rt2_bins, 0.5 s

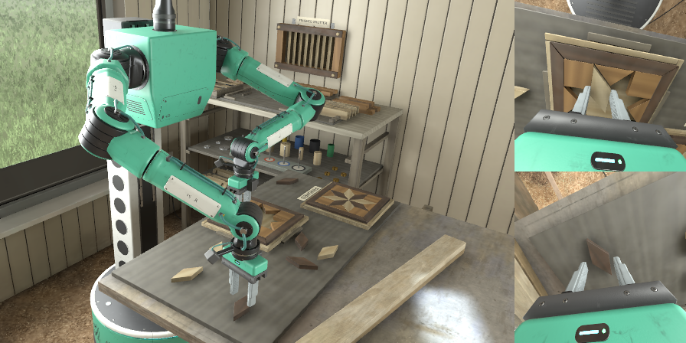R 669 -382 779, 0 0 -100, -98 19 0, 50. L 405 -15 786, -1 0 -100, 0 100 0, 37. Base. Camera 1193 -1166 1511, -50 78 -39, 83 56 5

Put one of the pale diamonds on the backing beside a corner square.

0 128 128 128 128 128 128 138 128 128 121 128 128 128 182 128 128 128
